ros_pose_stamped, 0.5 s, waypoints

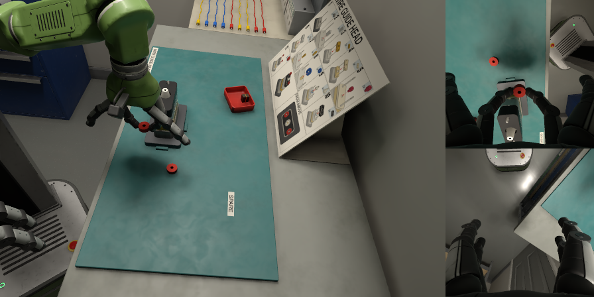R 522 92 190, 0 0 -100, 0 100 0, 126, tips 18 -74 147, 18 74 147, -18 74 147, -18 -74 147. L 360 394 113, 1 0 -100, -74 -68 0, 126, tips 19 98 131, 18 -104 128, -18 -18 149, -18 17 149. Base. Camera 774 241 580, -46 45 -77, 60 80 11
right_pose: {position: {x: 0.5219, y: 0.0921, z: 0.1905}, orientation: {x: 0.000, y: -1.000, z: 0.001, w: 0.001}}
right_gripper: {position: 0.1261}
right_thumb: {thumb_x: 0.0184, thumb_y: -0.0738, thumb_z: 0.1467}
right_index: {index_x: 0.0184, index_y: 0.0737, index_z: 0.1467}
right_middle: {middle_x: -0.0184, middle_y: 0.0737, middle_z: 0.1467}
right_ring: {ring_x: -0.0184, ring_y: -0.0737, ring_z: 0.1467}
left_pose: {position: {x: 0.3600, y: 0.3940, z: 0.1128}, orientation: {x: -0.915, y: 0.402, z: -0.004, w: 0.000}}
left_gripper: {position: 0.1261}
left_thumb: {thumb_x: 0.0188, thumb_y: 0.0985, thumb_z: 0.1306}
left_index: {index_x: 0.0184, index_y: -0.1037, index_z: 0.1278}
left_middle: {middle_x: -0.0184, middle_y: -0.0177, middle_z: 0.1492}
left_ring: {ring_x: -0.0184, ring_y: 0.0174, ring_z: 0.1493}
base: {forward: 0.0000, left: 0.0000, turn_left: 0.000}

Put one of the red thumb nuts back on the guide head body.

right_pose: {position: {x: 0.5222, y: 0.0925, z: 0.1905}, orientation: {x: 0.000, y: -1.000, z: 0.001, w: 0.001}}
left_pose: {position: {x: 0.3434, y: 0.4648, z: 0.1647}, orientation: {x: -1.000, y: 0.014, z: 0.001, w: -0.003}}
left_thumb: {thumb_x: 0.0188, thumb_y: 0.0986, thumb_z: 0.1306}
left_index: {index_x: 0.0184, index_y: -0.1033, index_z: 0.1280}
left_middle: {middle_x: -0.0184, middle_y: -0.0056, middle_z: 0.1455}
left_ring: {ring_x: -0.0184, ring_y: 0.0053, ring_z: 0.1456}
base: {forward: 0.0001, left: -0.0002, turn_left: 0.000}
